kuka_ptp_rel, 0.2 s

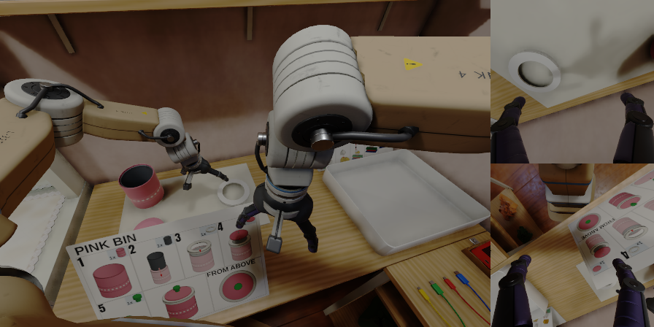R joints 112 -15 -90 90 -84 20 106, 282 31 303, 0 0 -100, 0 100 0, 126, tips 0 -74 146, 0 74 147. L joints 90 39 -116 88 -50 -20 55, 508 330 127, 40 6 -92, -14 99 0, 126, tips 0 83 141, 0 -82 142. Torso joints 585. Base. Camera 95 29 677, 67 23 -70, 32 -95 0

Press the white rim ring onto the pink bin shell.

L: PTP_REL {A1 -3.47, A2 -8.88, A3 0.09, A4 -10.63, A5 2.50, A6 5.38, A7 -7.74}
